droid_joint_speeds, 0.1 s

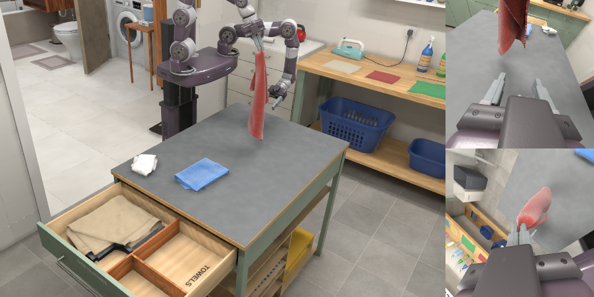R joints -22 3 -11 120 0 43 69, 416 -47 1353, 41 16 -90, -65 -64 -41, 5. L joints 24 76 -6 110 -114 -65 3, 386 133 993, 1 -90 -43, -100 -3 4, 59. Torso joints 875. Base. Camera 1362 -1584 1911, -51 69 -52, 79 61 4

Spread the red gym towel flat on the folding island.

[-0.01, 0.00, 0.01, -0.02, 0.00, 0.01, 0.66, 0.93, -0.03, 0.01, 0.01, 0.00, 0.04, 0.01, -0.03, 0.37, 0.000, 0.000, 0.000, 0.00]
